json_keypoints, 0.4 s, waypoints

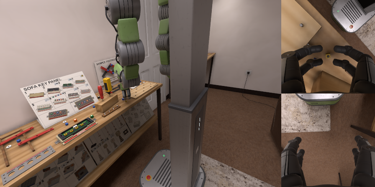R 67 -425 689, -1 0 -100, 100 -1 -1, 126, tips 18 -74 147, 18 74 147, -18 74 147, -18 -74 147. L 431 -32 852, -8 -7 -99, -67 74 0, 23, tips 18 19 130, 18 -20 130, -18 -20 130, -18 20 130. Base. Camera -275 609 1330, 60 -68 -43, -78 -62 -9
{"right": {"points": [68.2, -424.6, 809.1, -5.6, -424.3, 689.5, 140.5, -425.2, 688.6], "thumb": [18.4, -73.9, 146.7], "index": [18.4, 73.7, 146.7], "middle": [-18.4, 73.7, 146.7], "ring": [-18.4, -73.7, 146.7]}, "left": {"points": [440.5, -23.4, 971.4, 416.7, -15.7, 852.1, 445.6, -47.4, 852.0], "thumb": [18.4, 19.1, 130.1], "index": [18.4, -19.8, 130.0], "middle": [-18.4, -20.0, 130.2], "ring": [-18.4, 19.6, 130.0]}, "base": [0.0, 0.0, 0.000]}

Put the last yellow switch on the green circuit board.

{"right": {"points": [67.8, -424.3, 809.2, -5.8, -424.2, 689.6, 140.3, -425.0, 688.9], "index": [18.4, 73.6, 146.7], "middle": [-18.4, 73.6, 146.7], "ring": [-18.4, -73.6, 146.7]}, "left": {"points": [441.0, -22.3, 945.4, 418.2, -14.8, 826.1, 444.0, -45.6, 826.0], "thumb": [18.4, 19.0, 130.2], "index": [18.4, -18.6, 130.2], "middle": [-18.4, -18.6, 130.3], "ring": [-18.4, 18.3, 130.2]}, "base": [-0.2, -0.2, 0.000]}
